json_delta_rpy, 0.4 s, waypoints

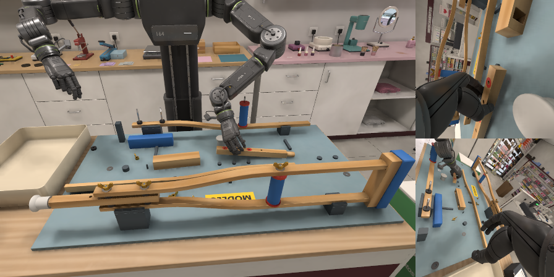R 473 -325 264, 0 0 -100, 70 71 0, 42, tips 13 12 105, 20 66 105, 6 67 105, -8 34 55, -18 33 50. L 530 214 44, 10 49 -87, -98 21 0, 15, tips 15 -27 103, 16 -56 105, 4 -55 105, -11 -50 102, -24 -52 92. Base. Camera 1205 67 551, -83 5 -55, 7 100 -1

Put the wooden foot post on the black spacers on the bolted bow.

{"right": {"position": {"x": -0.2, "y": 0.0, "z": 0.1}, "rotation": {"roll": -0.1, "pitch": 0.0, "yaw": 0.0}, "grip": 0.53, "thumb": {"thumb_x": -0.3, "thumb_y": -0.7, "thumb_z": -0.1}, "index": {"index_x": 0.0, "index_y": 0.1, "index_z": 0.0}, "middle": {"middle_x": 0.0, "middle_y": 0.1, "middle_z": 0.0}, "ring": {"ring_x": 0.0, "ring_y": 0.2, "ring_z": -0.3}, "little": {"little_x": -0.2, "little_y": 0.0, "little_z": -0.3}}, "left": {"position": {"x": -15.3, "y": -30.7, "z": 52.3}, "rotation": {"roll": 0.0, "pitch": 0.1, "yaw": -16.2}, "grip": 0.00, "thumb": {"thumb_x": -0.4, "thumb_y": -32.0, "thumb_z": -17.0}, "index": {"index_x": 0.9, "index_y": 25.1, "index_z": -10.3}, "middle": {"middle_x": 0.4, "middle_y": 12.2, "middle_z": -5.2}, "ring": {"ring_x": 1.4, "ring_y": 4.6, "ring_z": -1.3}, "little": {"little_x": 0.1, "little_y": 0.0, "little_z": 0.0}}, "base": {"forward": 0.0, "left": -0.1, "turn_left": 0.0}}
